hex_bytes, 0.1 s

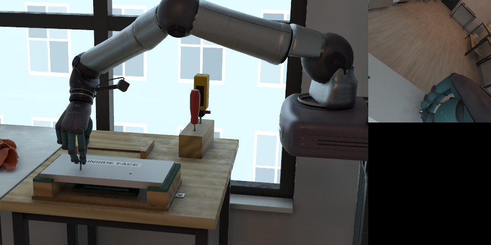R -247 500 1434, 0 100 0, -17 0 -99, 1, tips 15 38 124, 24 53 125, 6 55 125, -10 41 62, -21 40 56. Base. Camera 596, 0 27 96, 100 -2 0

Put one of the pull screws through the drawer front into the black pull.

7FF800809800800800FFF80080080080480D7F78008008008008008007FB7FF80D800800800
